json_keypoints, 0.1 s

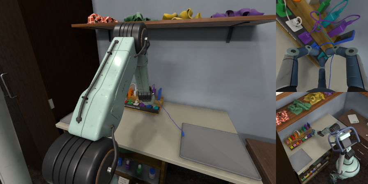R 664 56 112, 80 14 -58, 34 -91 25, 19, tips 0 -17 133, 16 9 133, -15 9 133. Base. Camera -150 -185 551, 85 35 -40, 38 -93 0
{"arm": {"points": [567.4, 39.5, 181.7, 656.9, 74.0, 107.1, 670.2, 38.5, 116.7], "thumb": [0.0, -17.4, 132.6], "index": [15.6, 8.9, 132.6], "middle": [-14.9, 8.8, 132.9]}, "base": [0.0, 0.0, 0.000]}

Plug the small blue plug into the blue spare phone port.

{"arm": {"points": [562.7, 40.0, 186.9, 651.1, 76.1, 111.1, 665.8, 36.9, 121.9], "thumb": [0.0, -19.4, 132.6], "index": [17.1, 9.4, 132.6], "middle": [-16.4, 9.8, 132.9]}, "base": [0.0, 0.1, 0.000]}
